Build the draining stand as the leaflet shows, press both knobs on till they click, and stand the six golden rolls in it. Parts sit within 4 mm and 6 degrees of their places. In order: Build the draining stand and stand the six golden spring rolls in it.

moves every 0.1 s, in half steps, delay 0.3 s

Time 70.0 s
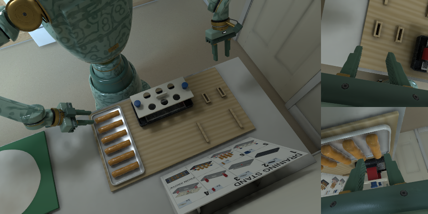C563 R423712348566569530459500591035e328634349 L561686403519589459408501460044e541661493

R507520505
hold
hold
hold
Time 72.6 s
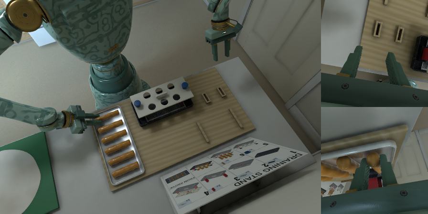C563 R428720350565570529458501591021e332642346 L561686403519589459408501460044e541661493

R532420509463466507500
R545426511462466505500
R553432511460466507500e547514466
R557438513460468507500
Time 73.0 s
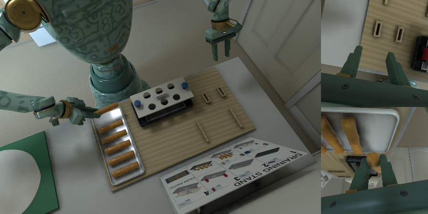C563 R431705351557578525441519578021e331637346 L561686403519589459408501460044e541661493

R563440513462468505500
R567446515462466505500
R570450515462466505500
R573454515462466505500
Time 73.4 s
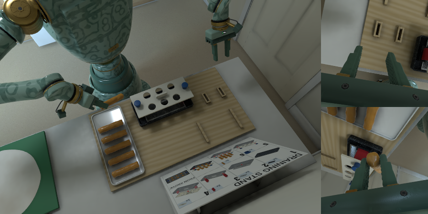C563 R442691353549586513423535553021e341639340 L561686403519589459408501460044e541661493

R574458516462466505500
R577460517460468507500
R580464517460468507500
R583468517462466505500
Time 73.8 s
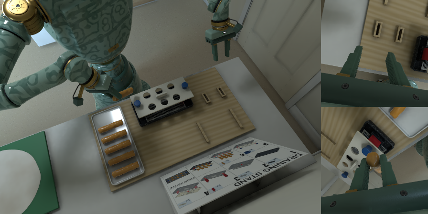C563 R459680356543590498411543516021e369641330 L561686403519589459408501460044e541661493

R581472518462466505500
R584474518462466505500
R584478518462466505500
R587486518462468505500
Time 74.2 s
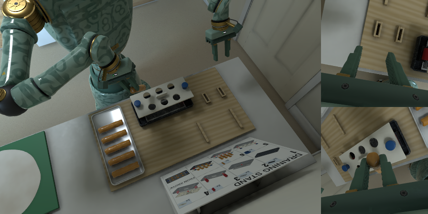C563 R477673359541589482409538482021e394637329 L561686403519589459408501460044e541661493

R587492518460468504500
R587500518460466504500
R583508517462466505500 L500498500
R573526515464468505500
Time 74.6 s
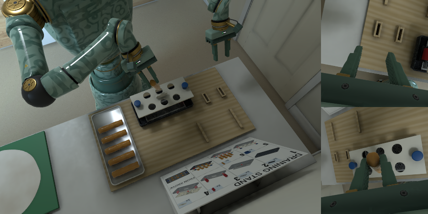C563 R493670363543585468415526455021e410634334 L561686403519589459408501460044e541661493

R556538511467472503500
R532536506477478502500
R513528502486486502500
R501516501493494501500
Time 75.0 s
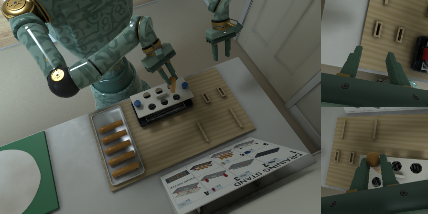C563 R511674366549575456429505430021e427637344 L561686403519589459408501460044e541661492

R499508501
hold
hold
hold
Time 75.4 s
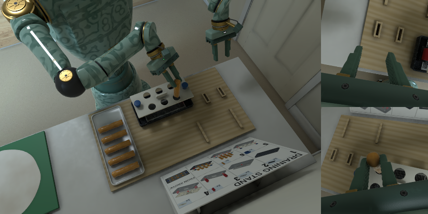C563 R513678367551572454434499425021e428640345 L561686403519589459408501460044e541661492

hold
R500512500
R500530500499498499500
R500552500
R499568501
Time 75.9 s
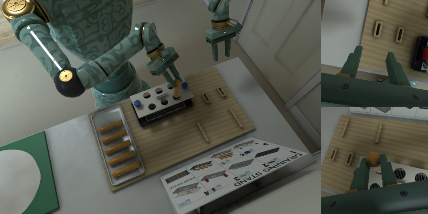C563 R513678367551572454434499425021e428640345 L561686403519589459408501460044e541661493

R499568501
R499560501500500500500
R499542501
R497526500
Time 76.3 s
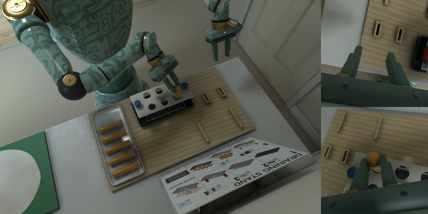C563 R513692367552572454434499425021e427648346 L561686403519589459408501460044e541661492

R497512500
hold
hold
hold
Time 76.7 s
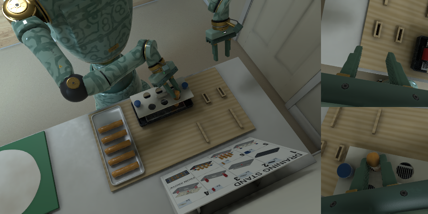C563 R513698367552572454434499425021e427651347 L561686403519589459408501460044e541661492

R500498500500500500517
hold
hold
hold
hold
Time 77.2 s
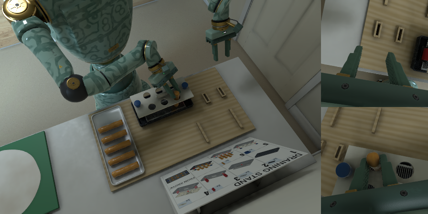C563 R513698367552572454434499425038e427651347 L561686403519589459408501460044e541661493

hold
R494484505
R487466509503502500500
R471452507516514497500
R457446504530526494500
R441456494538532495500
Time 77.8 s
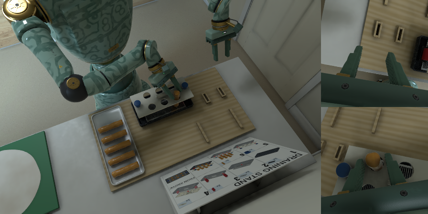C563 R512697367552572454434499425038e427651347 L561686403519589459408501460044e541661492

R430472485541534495500
R423488478540536493500
R422496473540536493500
R422504473541534495500
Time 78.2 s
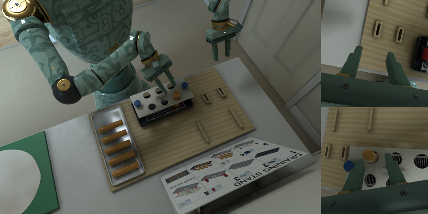C563 R502687367547579462422517439038e418647340 L561686403519589459408501460044e541661493

R424508472541534495500
R425512474541536495500
R425516474541536495500
R426518472541534495500
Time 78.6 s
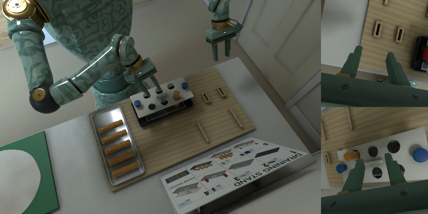C563 R488686362544586473413533464038e405647334 L561686403519589459408501460044e541661493

R428518471538534495500
R428520471538534495500
R431520471540534493500
R431522471540534493500
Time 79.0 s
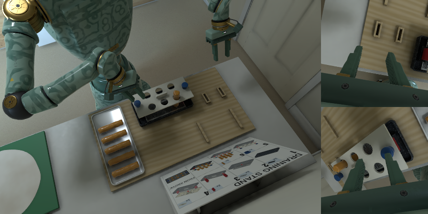C563 R473689357542590489410543499038e384649331 L561686403519589459408501460044e541661493

R431524471540534493500
R432526473540532493500
R435526473540532493500
R436528471538534495500
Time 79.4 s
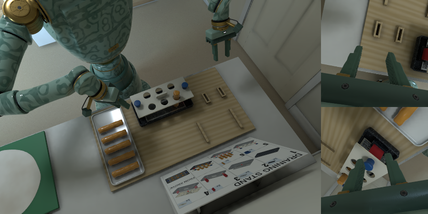C563 R458694350546589504416542534038e361649333 L561686403519589459408501460044e541661493

R438530470540534496500
R439534471540532493500
R442538472540532493500
R449542473537532493500
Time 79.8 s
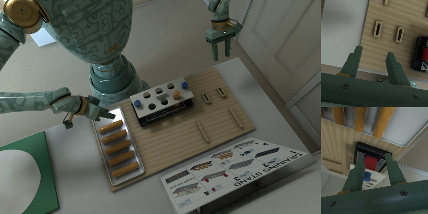C563 R444700345552584518429530564038e343644339 L561686403519589459408501460044e541661493

R460544477536530495500
R475538485526524496500
R489528494517516498500
R497514500
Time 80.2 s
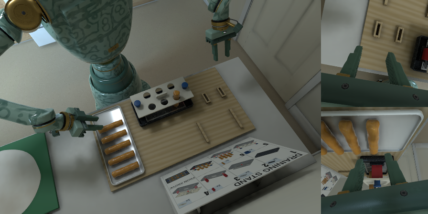C563 R432708339561574527449511585038e334640344 L561686403519589459408501460044e541661493

hold
hold
hold
hold
